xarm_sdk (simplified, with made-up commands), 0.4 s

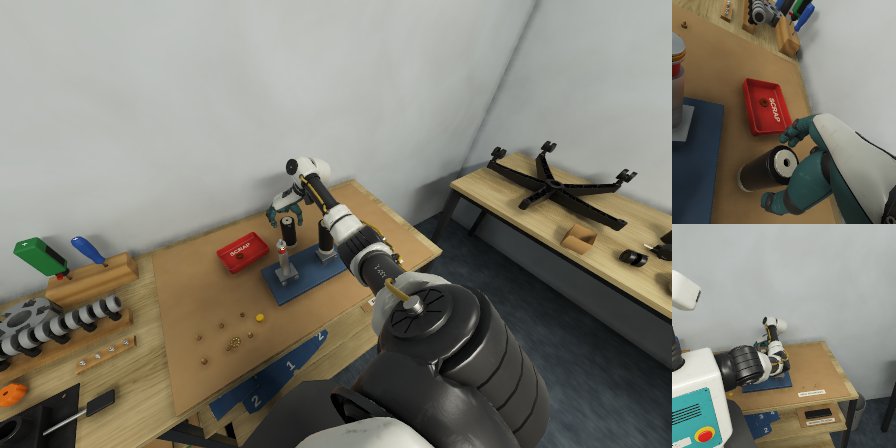R 559 -444 120, 0 0 -100, 73 68 0, 70, tips 15 4 124, 23 88 126, 6 90 125, -10 41 66, -22 39 60. Base. Head -51 42. Camera 65 -71 701, 43 -57 -70, -78 -62 3
arm.set_servo_cartesian([558.6, -443.9, 120.1, 179.9, 0.0, 132.8])
arm.set_gripper_position(620)
arm.move_thumb(15.4, 3.9, 124.4)
arm.move_index(23.2, 87.6, 125.6)
arm.move_middle(6.5, 90.3, 124.9)
arm.move_ring(-9.9, 40.6, 65.6)
arm.move_little(-21.5, 38.6, 59.7)
base.move(0.0, 0.0, 0.0)
head.move(-51.4, 42.3)

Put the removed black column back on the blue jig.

arm.set_servo_cartesian([558.3, -443.8, 120.2, 179.9, 0.1, 132.7])
arm.set_gripper_position(580)
arm.move_thumb(15.4, 6.7, 124.5)
arm.move_index(23.2, 87.4, 125.6)
arm.move_middle(6.5, 88.3, 125.0)
arm.move_ring(-9.9, 40.6, 66.3)
arm.move_little(-21.3, 38.5, 59.1)
base.move(0.0, 0.1, 0.0)
